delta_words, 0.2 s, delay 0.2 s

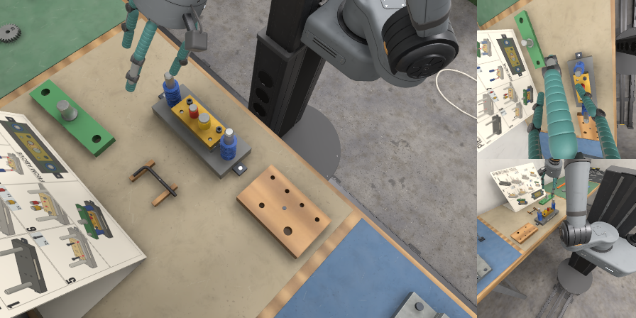R -141 503 387, -39 91 -9, 28 21 93, 92. Base. Camera 1564, 4 92 39, 100 -5 0

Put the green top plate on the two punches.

R left 33 down 13 near 25 cw 4 tipright 1 open 2 B500500500
